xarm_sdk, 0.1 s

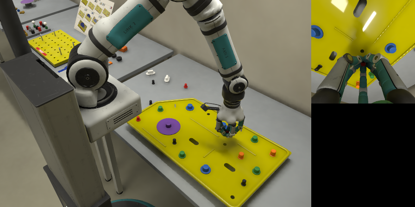R 459 -255 69, 1 0 -100, 95 -31 1, 8, tips 0 -12 146, 12 -4 146, 8 10 146, -7 10 146, -12 -3 146. Base. Camera -239 -686 885, 48 60 -64, 75 -66 -6
arm.set_servo_cartesian([458.8, -255.2, 69.4, 179.7, -0.2, 72.2])
arm.set_gripper_position(45)
arm.move_thumb(0.0, -11.9, 145.7)
arm.move_index(12.1, -4.3, 145.5)
arm.move_middle(7.6, 9.9, 146.3)
arm.move_ring(-6.8, 10.0, 146.2)
arm.move_little(-11.7, -3.5, 145.8)
base.move(0.0, 0.0, 0.0)

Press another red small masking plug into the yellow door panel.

arm.set_servo_cartesian([456.0, -256.5, 69.6, 180.0, 0.0, 72.2])
arm.set_gripper_position(0)
arm.move_thumb(0.0, 0.2, 138.5)
arm.move_index(-4.9, 1.8, 133.7)
arm.move_middle(-4.5, -6.1, 132.5)
arm.move_ring(4.2, -7.0, 132.2)
arm.move_little(6.2, 2.2, 133.9)
base.move(0.1, -0.1, 0.0)
